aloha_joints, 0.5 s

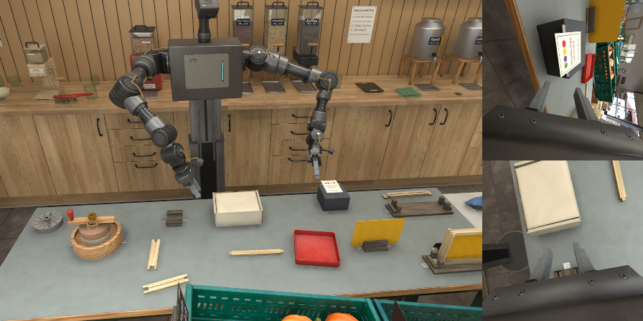R joints 91 18 -129 78 -27 15 -108, 601 -97 1011, 6 42 -90, 100 -7 3, 40. L joints 43 73 -109 97 33 -12 -29, 474 491 953, 82 -17 -55, 47 -37 80, 46. Torso joints 937. Base. Camera 1854 -140 1910, -84 15 -51, 17 98 1
[0.746, 1.282, -1.904, 1.690, 0.570, -0.216, -0.510, 0.42, 1.582, 0.307, -2.250, 1.369, -0.473, 0.260, -1.885, 0.37, 0.937, 0.000, 0.000, 0.000]

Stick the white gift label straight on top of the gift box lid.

[0.640, 1.284, -1.857, 1.594, 0.695, -0.207, -0.189, 0.42, 1.582, 0.307, -2.250, 1.368, -0.473, 0.261, -1.885, 0.37, 0.937, 0.000, 0.000, 0.000]
